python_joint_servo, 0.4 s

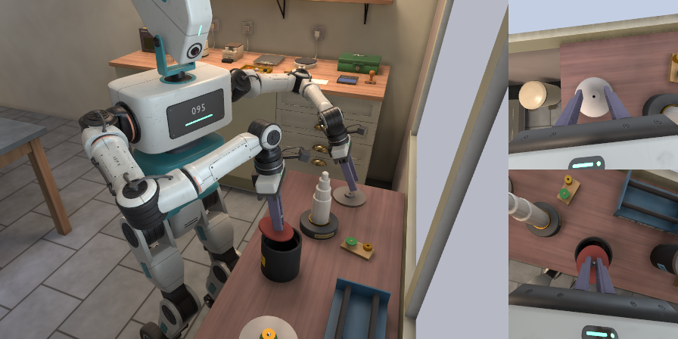R joints 84 18 -74 99 -101 98 49, 459 -15 165, 14 8 -99, 48 -87 0, 13. L joints 40 79 -49 119 -123 75 64, 454 422 69, 37 17 -91, 41 -91 0, 52. Torso joints 351. Base. Camera 888 -587 779, -57 63 -53, 74 67 0
right.servo_j([1.458, 0.311, -1.299, 1.722, -1.771, 1.716, 0.856])
right.gripper.move(0.013)
left.servo_j([0.693, 1.385, -0.857, 2.076, -2.150, 1.308, 1.122])
left.gripper.move(0.052)
torso.move(0.351)
base.move(0.000, 0.000, 0.000)

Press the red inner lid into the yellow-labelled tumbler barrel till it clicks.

right.servo_j([1.456, 0.307, -1.302, 1.709, -1.777, 1.710, 0.847])
right.gripper.move(0.009)
left.servo_j([0.695, 1.387, -0.856, 2.077, -2.148, 1.308, 1.121])
